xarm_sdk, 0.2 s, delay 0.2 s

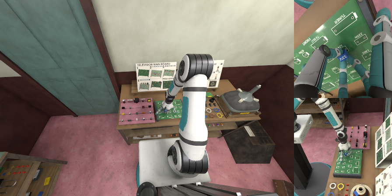R 494 -43 66, 0 0 -100, 100 0 0, 12, tips 0 -14 145, 99 -32 140, 7 11 145, -8 11 145, -95 -31 143. Base. Camera 17 181 909, 61 -5 -79, -8 -100 0
arm.set_servo_cartesian([493.6, -42.8, 66.0, -179.9, 0.2, 89.9])
arm.set_gripper_position(63)
arm.move_thumb(0.0, -14.3, 145.4)
arm.move_index(99.3, -32.4, 140.4)
arm.move_middle(7.4, 11.5, 145.3)
arm.move_ring(-7.7, 11.3, 145.4)
arm.move_little(-94.9, -30.9, 143.2)
base.move(0.0, 0.0, 0.0)

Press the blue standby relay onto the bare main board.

arm.set_servo_cartesian([492.5, -42.2, 60.6, -179.9, 0.2, 88.9])
arm.set_gripper_position(0)
arm.move_thumb(0.0, 8.7, 129.4)
arm.move_index(100.9, -32.7, 139.7)
arm.move_middle(-0.6, -7.5, 133.3)
arm.move_ring(0.6, -7.4, 132.4)
arm.move_little(-99.3, -32.4, 139.4)
